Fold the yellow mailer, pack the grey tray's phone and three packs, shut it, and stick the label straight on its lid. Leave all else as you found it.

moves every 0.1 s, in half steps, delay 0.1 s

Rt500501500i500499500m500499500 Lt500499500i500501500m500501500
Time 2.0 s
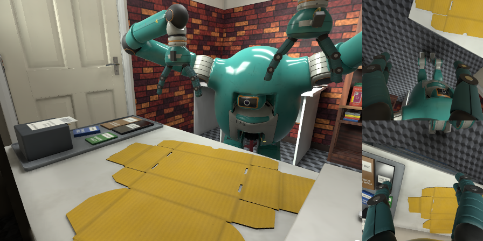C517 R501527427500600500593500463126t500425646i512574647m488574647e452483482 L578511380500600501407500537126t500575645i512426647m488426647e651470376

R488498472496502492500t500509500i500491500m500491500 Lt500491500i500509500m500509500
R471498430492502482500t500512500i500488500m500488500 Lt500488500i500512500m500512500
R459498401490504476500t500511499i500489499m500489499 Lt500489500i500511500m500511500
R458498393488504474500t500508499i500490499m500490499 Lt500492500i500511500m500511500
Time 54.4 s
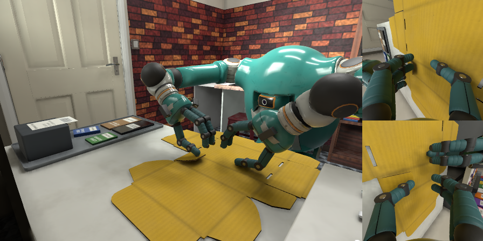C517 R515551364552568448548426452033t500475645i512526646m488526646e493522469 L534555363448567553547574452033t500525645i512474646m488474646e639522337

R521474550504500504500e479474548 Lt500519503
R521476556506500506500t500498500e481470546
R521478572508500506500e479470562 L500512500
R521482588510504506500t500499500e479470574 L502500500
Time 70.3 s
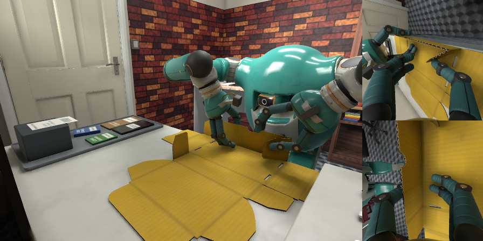C517 R541556389544590500433534434033t500473646i512526646m488521645e497512461 L555546368449568552548573451035t500527646i512474646m488474646e659512338

Rm500518504 L504478514
Rm500519504 L496454482e498482500
Rm500519504 L495440464e492476498
R502508500t500501499m500520504 L493444456
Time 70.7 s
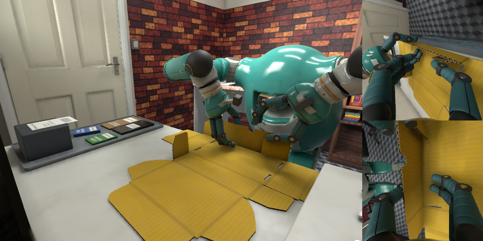C517 R541556390544590500433534434034t500473646i512526646m488522646e497512461 L556541371449568552548573451034t500526645i512474646m488474646e660509338

R506480508496500502500m500521504 L485472430496500496500t500501500
R510448514488500508500 L477502404494496492500
R504424512478494516500m500508500 L481520404492478488500
R494420506470484526500t500500501m500490498e492442528 L489528418490458484500
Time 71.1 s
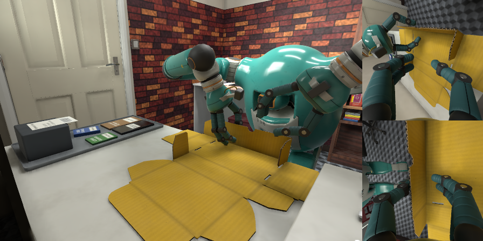C517 R543551391542591497432529433041t500474645i512526646m488539650e495509464 L553535357450571550550571450035t500526645i512474646m488474646e654509337

R484444488467468534500m500486497e502450508 L493534428488444482500
R474470468469452538500m500488498e512470486 L493538430490438480500
R469486458473446540500e514482480 L493540430490436480500
R469488456471446542500e510484488 L495540432490438482500
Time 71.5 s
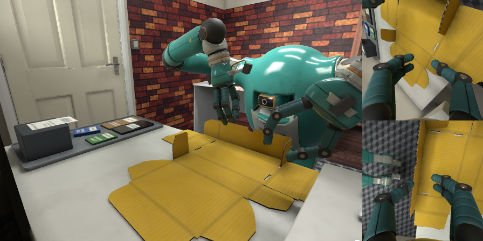C517 R539539388523596482446497416036t500474646i512526646m488528647e496499465 L551542340447580526575559469035t500526645i512474646m488474646e654507338

R473494458471446542500e506488494 L497546446492454488500
R475500464471446540500 L499550462494474492500
R478508468470448524500 L498532480
R480520474468448508500
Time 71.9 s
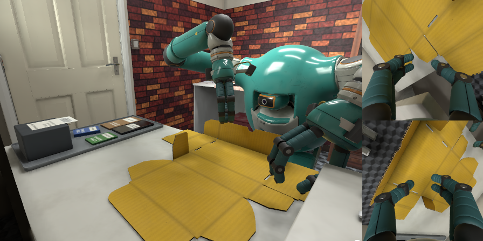C517 R532537379504594467489467406035t500474646i512526646m488526647e497497464 L550551327450587504586550494035t500526645i512474646m488474646e652507337

R484528480468446496500
R490534482468446490500
R494540482470444488500 L500500500
R492542484470444488500
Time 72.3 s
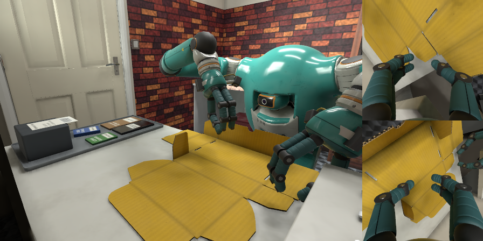C517 R530542373521584450524446419035t500474646i512526646m488526647e492509471 L550553326451587503587550494035t500526645i512474646m488474646e652507337

R494544482468444488500
R494540484470450488500
R496524490480468492500
R500508496
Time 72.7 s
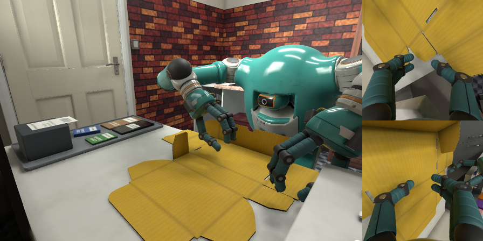C517 R529551370549569447545428448035t500474646i512526646m488526647e491525474 L550553326451587503587550494035t500526645i512474646m488474646e652507337

hold
hold
R498512500 L494502498500502500500
R496522500500502500500e498502504 L490502498500504500500
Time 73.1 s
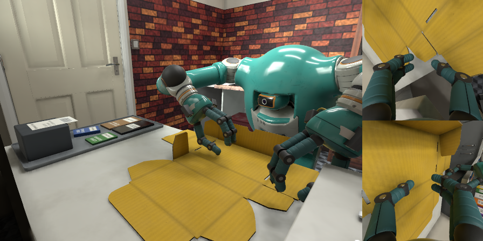C517 R529552369552567447547425453035t500474646i512526646m488526647e492528473 L550553326450587503587550494035t500526645i512474646m488474646e652507337

R498528500 L492512498
R498524502500502500500t500499500 L496518500
R498522502502502500500t500496500 L496516504
Rt500492502 L492508508
